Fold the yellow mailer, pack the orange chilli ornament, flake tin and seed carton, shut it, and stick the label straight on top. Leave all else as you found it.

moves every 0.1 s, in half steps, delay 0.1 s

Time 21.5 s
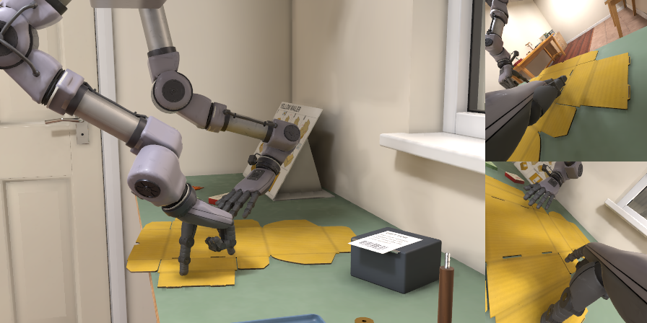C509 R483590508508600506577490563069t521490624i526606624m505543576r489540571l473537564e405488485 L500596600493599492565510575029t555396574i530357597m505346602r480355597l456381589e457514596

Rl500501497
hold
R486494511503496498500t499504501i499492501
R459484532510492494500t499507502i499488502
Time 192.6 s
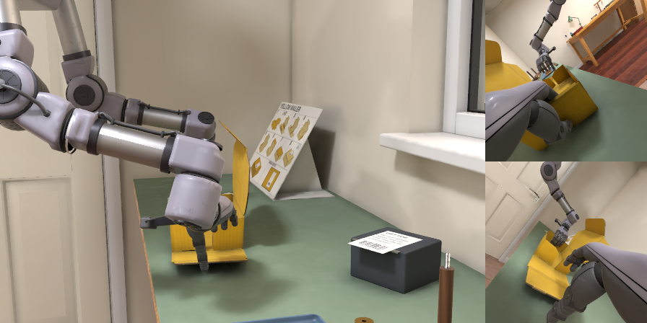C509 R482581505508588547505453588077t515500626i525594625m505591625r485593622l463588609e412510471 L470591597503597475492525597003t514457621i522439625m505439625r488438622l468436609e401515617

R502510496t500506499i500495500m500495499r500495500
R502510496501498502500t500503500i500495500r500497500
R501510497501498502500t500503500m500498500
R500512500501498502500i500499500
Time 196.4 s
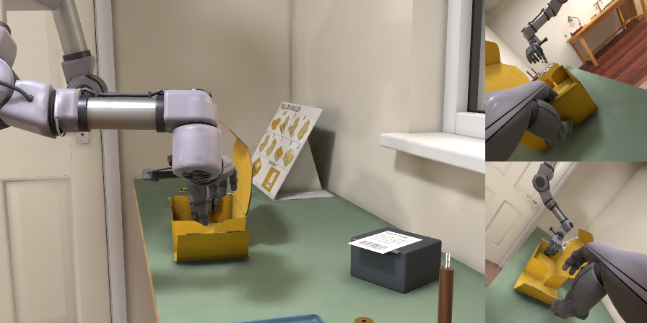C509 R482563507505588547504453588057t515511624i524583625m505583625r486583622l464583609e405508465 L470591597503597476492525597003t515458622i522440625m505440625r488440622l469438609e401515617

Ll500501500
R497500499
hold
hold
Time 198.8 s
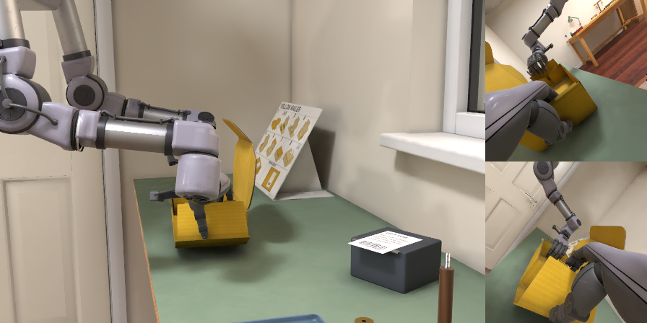C509 R479574535505586550502450586064t514504624i524583625m505583625r486583622l464583609e406515489 L470591598502597475492525597003t515457621i522440625m505440626r488440622l469438609e401515618

R491484562488500500500t502511500
R492488549488500500500
R497486511
R503480463501500502500t501503500
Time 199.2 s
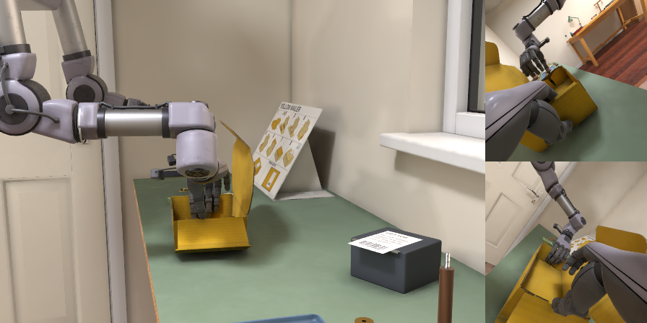C509 R478571547505590543502457590052t516516624i524583625m505583625r486583622l464583609e402516502 L470591598502597475492525597003t515457621i522439625m505440626r488440622l469437609e401515617

R510474417505500501500t500496500
R513468398507500500500t499494500
R514470391t499494500
R512476392504500500500
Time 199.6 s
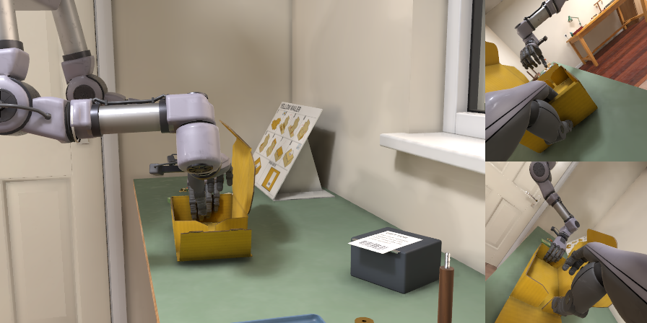C509 R480565530504589546503454589055t516513624i524583625m505583625r486583622l464583609e402515488 L470591598503597476492525597003t515457621i522439625m505440626r488440622l469438609e401515617

R513488390
R513500398
R510504435
hold
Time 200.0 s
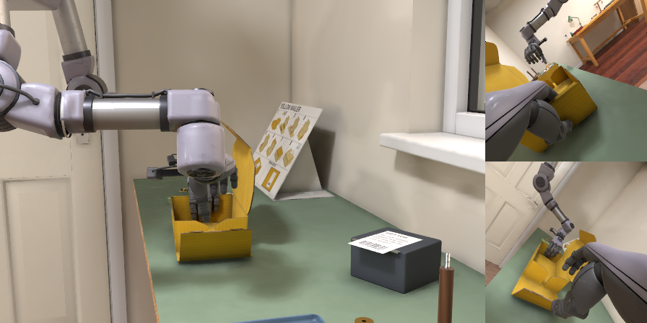C509 R483563509504588547503453588057t515511624i524583625m505583625r486583622l464583609e406510468 L470591598503597476492525597003t515457621i522439625m505440626r488440622l469438609e401515617

R499502498
hold
R499508498
R503542493 Lt504472484m500508496l499501500
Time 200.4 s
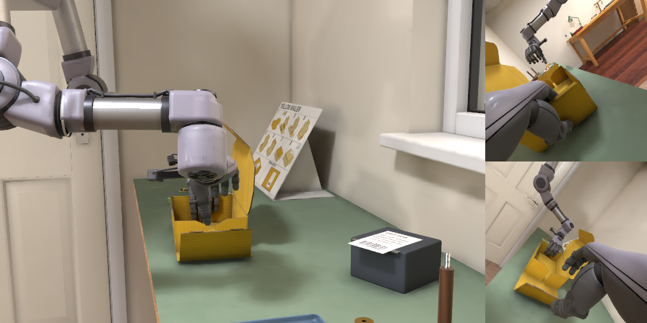C509 R483563508504588547502453588057t515511624i524583625m505583625r486583622l464583609e407509466 L470591598502597476492525597003t515457621i522439625m505440626r488440622l469438609e401515617

R508580486502498499500
R512600481
R510596485503496501500 Lm500508497l499501500
R503576505503498501500 Ll499501500
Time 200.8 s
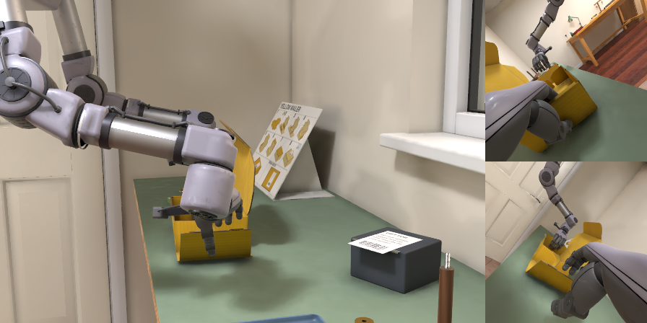C509 R485579505504587548501451587057t515511624i524583625m505583625r486583622l464583609e415509471 L470591598503597476492524597003t515457621i522439625m505440625r488440622l469437609e401515617

R495554526503500501500 Lt504472485l499502500
R485546556503500501500i500504501
R478530572504500502500m500513505 Lt505470483m500509495r500505498
R477518574504500502500m500520508
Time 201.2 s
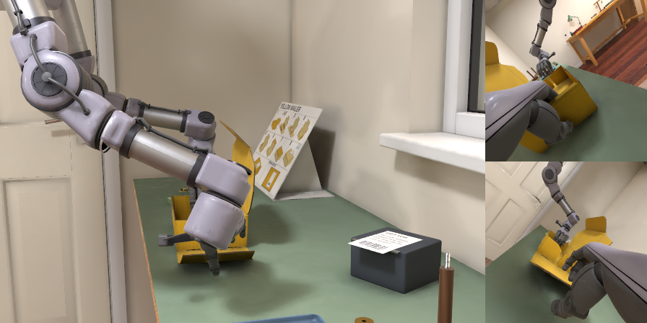C509 R485588510504585553500447585052t515511624i524583625m505575623r486583622l464583609e427507476 L471591598503597476492525597003t515458622i522440625m505441625r488441622l469439609e400515618

R490502553503500501500
R489500548t500498500m500501501
R488496547t500497500
R487486548
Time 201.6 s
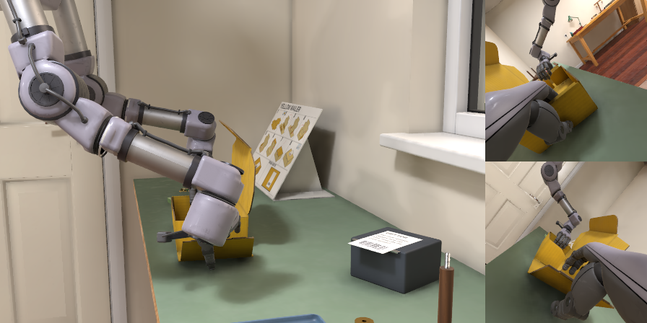C509 R483588521504584553500446584061t515507624i524583625m505584625r486583622l464583609e424510483 L471591597502597476492525597003t515458621i522440625m505440625r488441621l469438609e401515618

R487472552t501506501
R493458542t501504501
R492450533500500500500t501504501
R492452540498500501500
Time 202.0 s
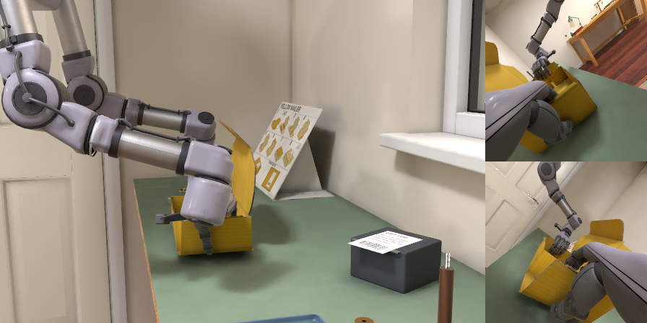C509 R482582530504584554500446584062t514506624i524583625m505583625r486583622l464583609e415513486 L470591597502597476492525597003t515458621i522440625m505440625r488441621l469438609e401515617

R491458547494500501500t501507500
R490468553491500501500t502509500
R488478558488500500500t502510500
R489486563488500500500t501509500i500496500m500498500r500497500l500498500
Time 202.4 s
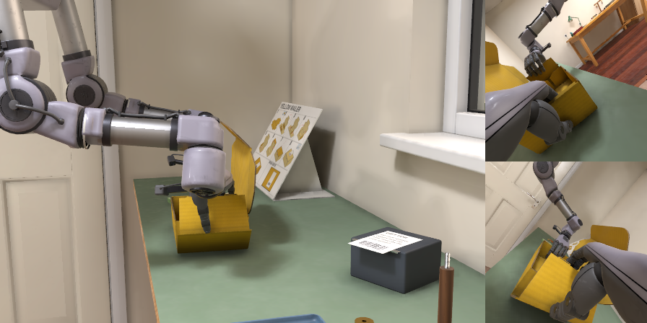C509 R480573539504588548500452588062t514506624i524583625m505583625r486583622l464584609e407515492 L470591597502597476492525597003t515458621i522440625m505440625r488441621l469439609e401515617

R490492553489500502500t501507500r501494500
R496488512
R502480461503502501500l501496501
R510472419507502500500t501508500i500496500m500496500r500497500
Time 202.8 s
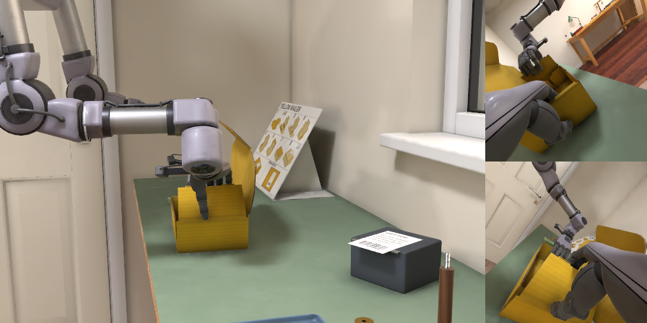C509 R479570544503591542500458591056t515509624i523580625m505582625r486578622l464583609e404516502 L470591598502597476492525597003t515458621i522440625m505440625r488441621l469438609e401515617

R514468400510500501500t500501500i500503500m500501500r500505500l500501500
R518468391t500498500m500502500
R517476392
R515490393t500498500l500501500
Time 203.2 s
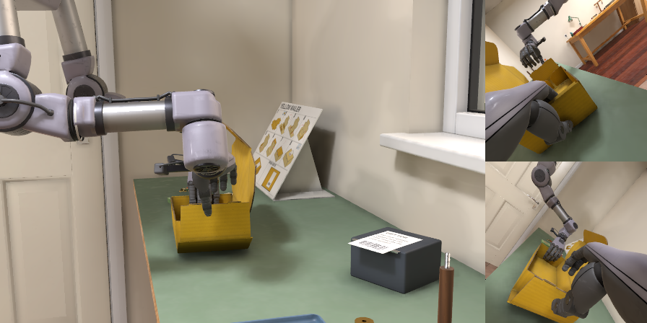C509 R482563524503589546500454589055t515512624i524582625m505582625r486582622l465582609e406514483 L470591598502597476492525597003t515458621i522440625m505440625r488441621l469438609e401515617

R514500400i500501500r500501500
R509502434 Lt505471485l500502500
hold
R499502498
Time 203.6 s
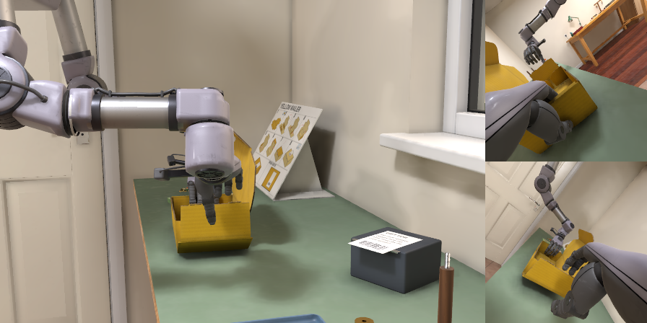C509 R485563508503588547500453588057t515511624i524583625m505583625r486583622l464583609e410509467 L470591598502597476492525597003t515458621i522440625m505440625r488441621l469439609e401515618

R500502500500500500500
hold
R498504501503502501500t500502500i500498500m500498500r500498500l501497500
R497518502513508499500t500505500i500495500m500495500r500495500l501495500
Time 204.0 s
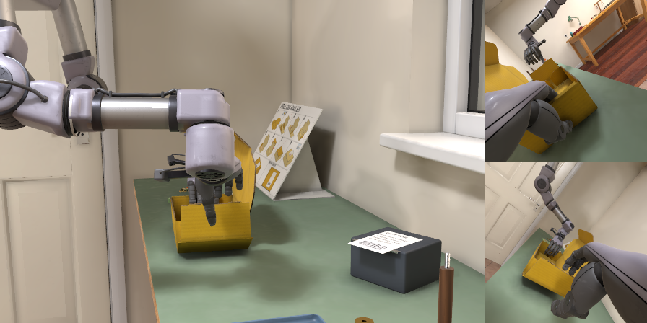C509 R485563508503588547500453588057t515511624i524583625m505583625r486583622l464583609e410509467 L470591598502597476492525597003t515458622i522440625m505440625r488441621l469439609e401515617

R496536500525516499500t500510500m500497500
R495544499531522500500t500501500i500499500m500499500r500499500l500499500
R496546500531522500500t500501500i500499500m500499500r500499500l500499500
R495548510529518499500 Lt504471484i498522490m500509496l500503499
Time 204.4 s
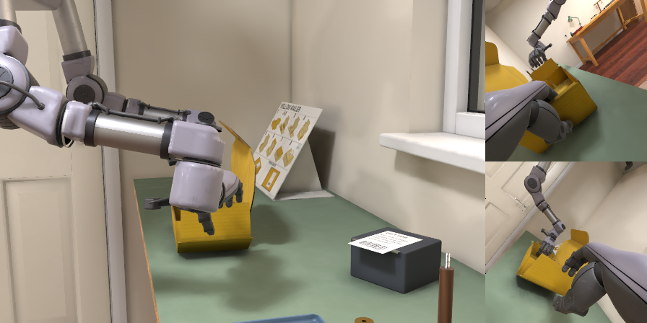C509 R485570509510579561510439578048t515516624i523579625m505579625r486579622l465579609e410509467 L470591598502597476492524597003t515458622i522440625m505440625r488441621l469439609e401515617

R495548522527510498500
R492534545513496499500m500499500
R491518562503484501500 Ll500501500
R490510572494476501500
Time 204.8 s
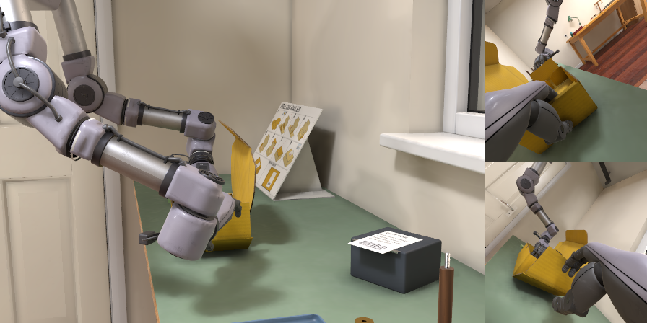C509 R483577516513569571512428568047t515516624i523578625m505578625r486578622l465578609e418509472 L470591598502597476492524597003t515458622i522440625m505440625r488441621l469439609e401515617

R491504573491474501500
R490502572491472501500
R489502567491472501500
R493500558486476499500
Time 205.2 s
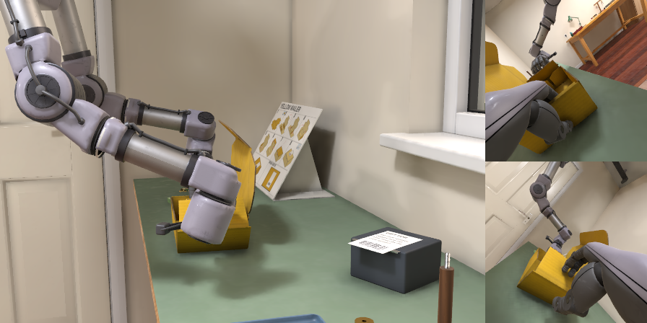C509 R481578531499572569499431572047t515516624i523578625m505578625r486578622l465578609e422511483 L470591598502597476492524597003t515458622i522440625m505440625r488441621l469439609e401515617

R492498549478480499500
R493498539471486499500
R495496534467490496500
R495498526466496495500
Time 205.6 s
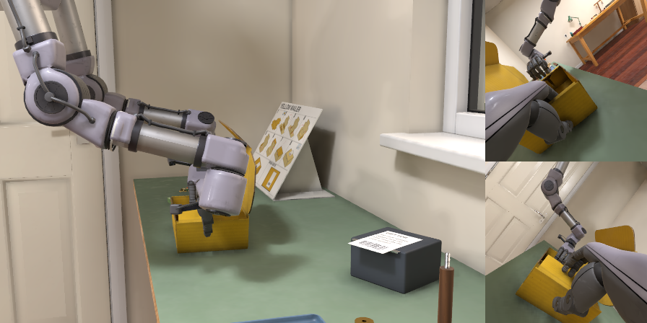C509 R480578540492583556488444582047t515516624i523578625m505578625r486578622l465578609e421512493 L470591598502597476492524597003t515458622i522440625m505440625r488441621l469439609e401515617

R496500524466498495500
R495504519466500495500
R497506518466502495500
R497514514469502495500
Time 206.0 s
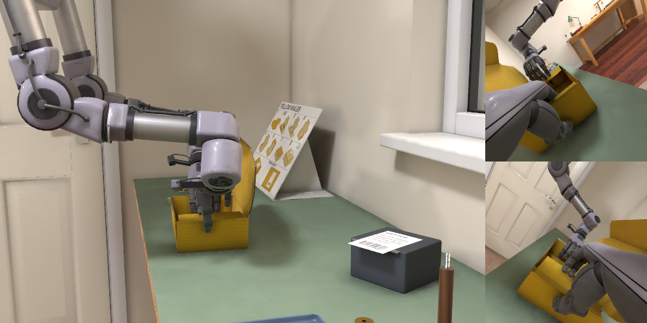C509 R479579544495594534485465593047t515516624i523578625m505577625r486578622l465578609e415514503 L470591598502597476492524597003t515458622i522440625m505440625r488441621l469439609e401515617

R496522509472502496500r500499500l500499500
R497532507480502498500t500506500i500498500m500500501r500495500l501496500
R495538503488502500500t500508499i500496499m500498500r501494500l501495500
R496540498496500500500i500496500
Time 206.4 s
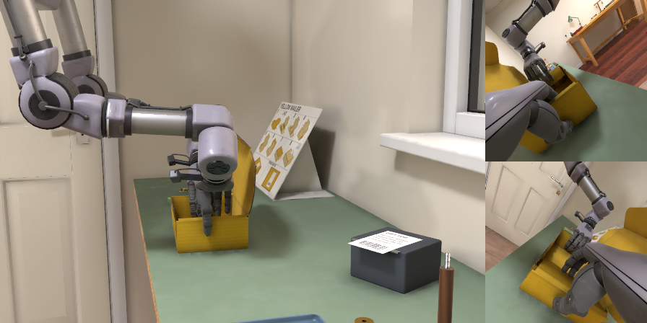C509 R479582545497598519487481597046t515517625i523577625m505578625r487576622l466576609e412514512 L470591598502597476492525597003t515458622i522440625m505440625r488441621l469439609e401515617

R498534497503498501500t501506499i500496500m500496500r500498500l501497500
R500524493505500501500t501505499i500497500r500498500l501497500
R500516493505500501500t501505499i500496499m500497500r500498499
R499512494t500506500i500495500m500497500r500497499l501497500
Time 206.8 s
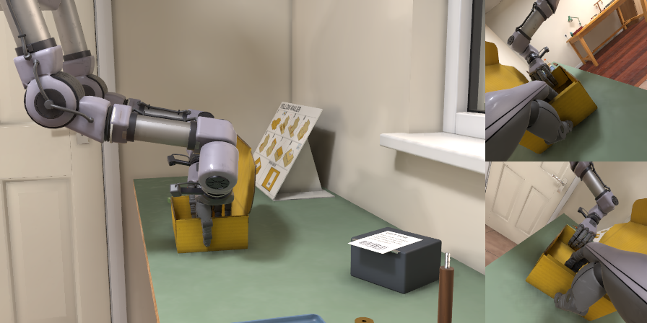C509 R479589545497598520487479597036t515523623i523573625m505574625r487573622l467571609e415513511 L470591598502597476492524597003t515458622i522440625m505440625r488441621l469439609e401515617

R500510493503500501500t500506500i500495500
R500508493t500507500i500495500m500497500
R500506493t500508499i500494499m500496500r500498500l501497500
R499504494502500499500t500508498i500493498m500495499r500497500l501497500
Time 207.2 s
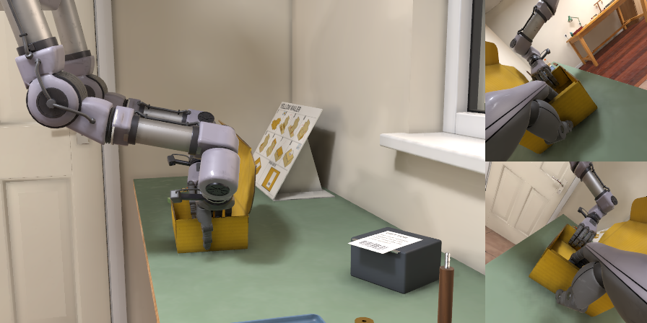C509 R479590543496597522487478597026t515529623i522569625m505571625r487570621l467569609e416513509 L470591598502597476492525597003t515458622i522440625m505440625r488441621l469439609e401515617

R499504494t500509498i499491498m500495499r500499500l501496500
R500502493t500510497i499491498m500495499r500499500l500499500
R501502490500498500500t501510497i499491498m500495499r500499500l500499500
R501502486t501512497i499490498m500494499l500498500
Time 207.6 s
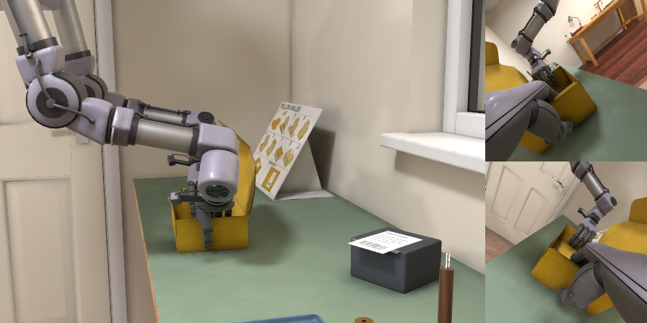C509 R479590543497597523486477596022t515531623i522568625m505569625r487569621l468567609e417513508 L470591598502597476492525597003t515458622i522440625m505440625r488441621l469439609e401515617

R501502483500498500500t501512497i499488497m500493498r500498500l500498500
R501502483i499487497 Lm500509497l500503499
R503500482t501512496i499486496m500492497r500496499
R501500483498498501500t501513496i499485496m500491497
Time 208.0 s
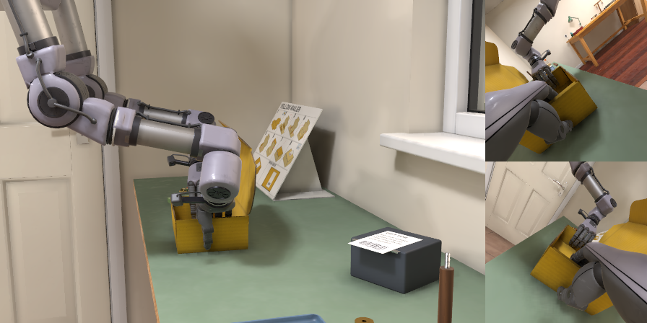C509 R480590542496597524485476596021t515533623i522569625m505569625r487570622l468568610e417513507 L470591597502597475492525597003t515457622i522439625m505440625r488440622l469439609e401515617

R501500483t501514495i499484495 Lm500509496l500502500
R501500483t501514495m500490497l500497499
R503500482t501515495i499483495l500496499
R503500482t501516494m500490496r500496499l500497500
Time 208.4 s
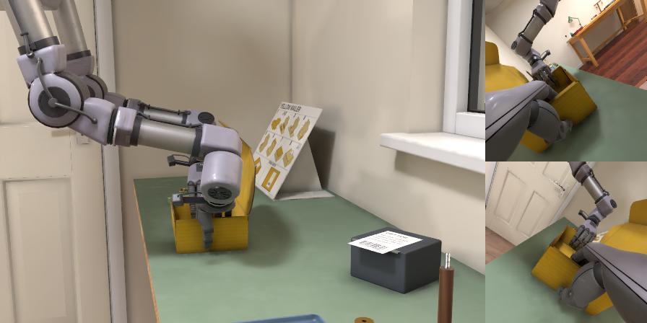C509 R479590541495597524484475596020t515534623i522569625m505569626r487569621l468568609e418513506 L470591596502597475492525597003t515457621i522439625m505439626r488440622l469438609e401515617

R503498482t501517494i499482494m500489496l500498500
Rt501517493i499481494l500497500 Lt504473485i498524489m500511495l500504499
Rt501518493r500495499l500497499
Rt501517493i499481494m500489496l500497499
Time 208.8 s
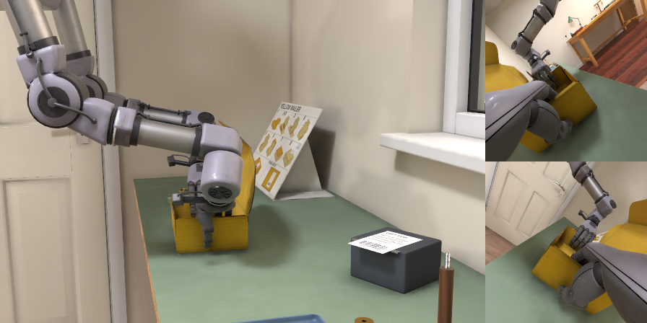C509 R480590540496597524484476596016t515537622i522567625m505568625r487568621l468568609e418513506 L470591596502597475492525597003t515457621i522438625m505439626r488439622l469438609e401515617

Rt502518493i498480494m500488496r500496499l500497500
Rt502518492i499480493r500496499l500497500
Rt502519492m500489496r500496499l499497500
Rt502520491i499481493m500489496r500496499l499496500
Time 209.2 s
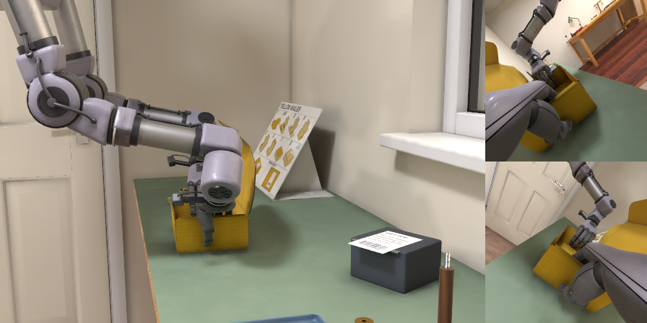C509 R480590539496597524484476596008t515540621i522563624m505563624r488565620l468566609e418513506 L470591596502597475492525597003t515457621i522439625m505439626r488440622l469439609e401515617

Rm500491497r500498500l499496500
Rt503520491i499482493l499496499
R501500495500502500500t503521490i499481493m500491497l499495499
R501500490t504522489i498480492m500490496r500498500l499496499
R501500486t504523489m500489496l498496500
R501498483i498479492r500497499l498496500
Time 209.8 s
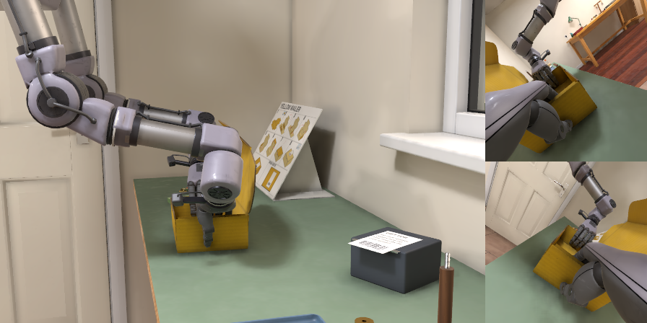C509 R480590539496597524484476596003t514542621i522560624m505561624r488563621l468564609e418513505 L470591596502597475492525596003t515457621i522439625m505439625r488440622l469439609e401515617

R502498480l498496499
Rm500488495l498495499
Ri498478490l498495499
Rt504521489l498496500
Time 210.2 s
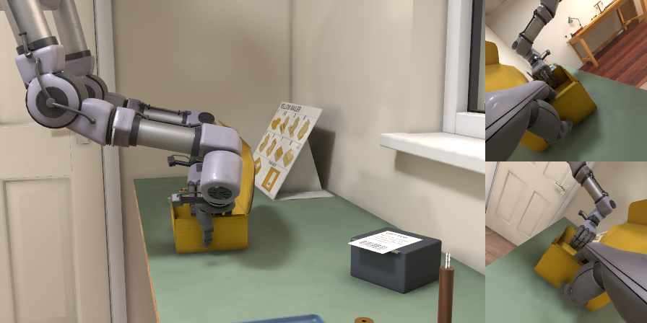C509 R480590538495597524484476596003t514543621i522561625m505561625r488563621l468565609e418513505 L470591596502597475493525596003t515456621i522438625m505439626r488439622l469438609e401515616

Rl497496500
Rt504521490l497496499
Rm500487494l497495499
Rl497495499
Rl497496500
R503502486r500496499l497496500 Lt504474486l500503499
R502506492t504520490l497496500
R500510500l497496499
R499512505i498479491l496496499
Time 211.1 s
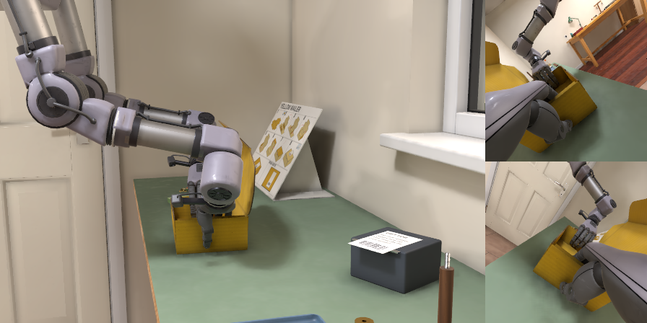C509 R480590538495597524484476596003t515542622i522560625m505561625r488562621l468564609e418513505 L470591596502597475493525596003t515457621i522439625m505439626r488439622l469438609e401515616

R498514508l496496499 Ll500502500
R497512507r500497499l496497500
R496512505500502500500t505529484i499482493m500491497r500498500l500500501
hold
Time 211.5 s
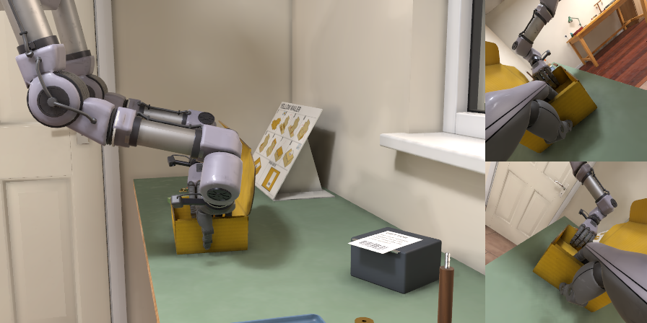C509 R480591539496597524484476596003t515541622i522559624m505559624r488561620l468563609e418513506 L471591596502597475492525597003t515457621i522439625m505439625r488439622l469438609e401515617

R496512505
Rt505527485i498481492m500490496r500496499l500497500
Rt504523488i499483493m500491496 L495506508503498501500t503478489i498521492m500509496l500503499
R497510507496502500500t503518492i499486495m500492497r500497499 L496506505505498501500t502483492i498518493m500508496r501505498
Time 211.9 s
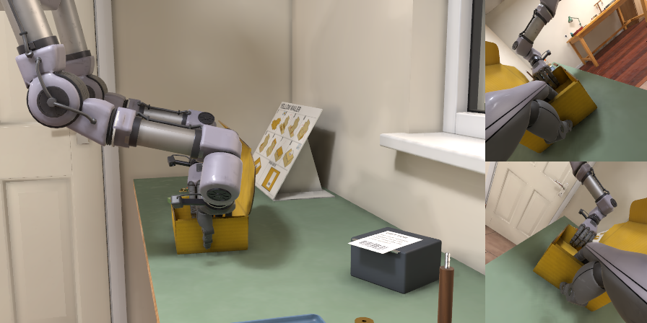C509 R480591539496597524484476596003t515542621i522560625m505560625r488562621l468564609e418513506 L471591596502597475492525597003t515457621i522439625m505439625r488440622l469438609e401515617

R497510507493502500500t503515494i499488496m500494498 L498506504508496502500t502487494i499516494m500507497l500502500
R496510505492502498500t503512495i499490496m500495498r500498500 L497506502508494502500t501489496i499514495m500506498l500501500
R496510505492502498500t502511496i499491497r500499500 L497506499510494501500t501491496i499513495m500505498r500504499
R498510504491500501500t502509496i499492497 L499506498510494501500t501491497i499512496m500504499r500503499
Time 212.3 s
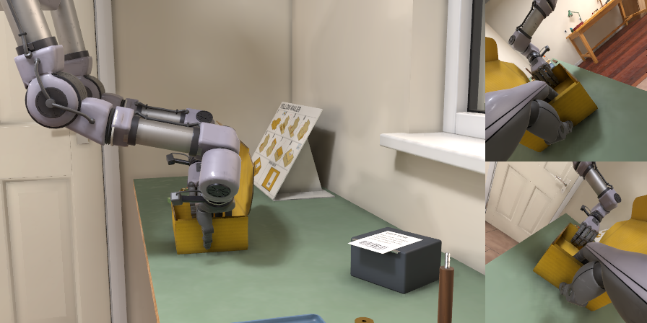C509 R480591539497598519485481597004t515541621i522560625m505560625r488561621l469563609e417513507 L471591596502598480489520597004t515458622i522439625m505440625r488440621l469438609e399515615

R498508504491500501500t502509497m500496499 L500506496510494501500t501491497i499511496
R498508504490500499500t501508498i499493498 L500506496508494502500t501491497i499510497m500503499
R497508502492502498500m500497499 L500506496508494502500t501491497i499509497m500502499
Ri500494498 L500506496i499508497r500502499
